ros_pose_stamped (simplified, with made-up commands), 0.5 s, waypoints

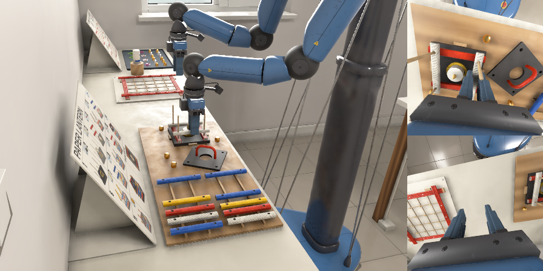R 451 -343 169, 1 0 -100, 0 100 0, 45. L 461 -25 62, 0 1 -100, -1 100 1, 15. Base. Camera 721 1027 611, -24 -85 -47, -97 25 3
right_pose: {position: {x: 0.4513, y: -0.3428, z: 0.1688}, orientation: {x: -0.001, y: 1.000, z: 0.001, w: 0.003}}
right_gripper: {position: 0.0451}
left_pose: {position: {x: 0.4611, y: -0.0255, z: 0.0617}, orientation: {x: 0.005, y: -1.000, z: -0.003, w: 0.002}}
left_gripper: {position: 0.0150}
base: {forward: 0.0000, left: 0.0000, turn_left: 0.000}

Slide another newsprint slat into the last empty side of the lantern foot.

right_pose: {position: {x: 0.4512, y: -0.3426, z: 0.1689}, orientation: {x: -0.001, y: 1.000, z: 0.002, w: 0.003}}
left_pose: {position: {x: 0.4607, y: -0.0259, z: 0.0488}, orientation: {x: 0.005, y: -1.000, z: -0.002, w: 0.000}}
left_gripper: {position: 0.0300}
base: {forward: 0.0001, left: -0.0001, turn_left: 0.000}
